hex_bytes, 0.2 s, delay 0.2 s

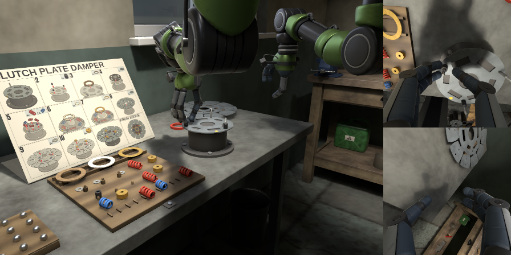R 284 199 1041, -16 79 59, -20 -61 77, 60, tips 0 -39 145, 12 38 146, -12 38 146. L -16 255 851, -4 100 -5, 69 6 72, 19, tips 0 18 145, 12 -17 147, -12 -17 147. Base. Camera 347, 0 32 95, 100 1 0

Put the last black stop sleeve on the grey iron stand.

8008008008008008008518008008008008008008008008007CD63880E7F07E9673D55800800800800800800800800800800800800
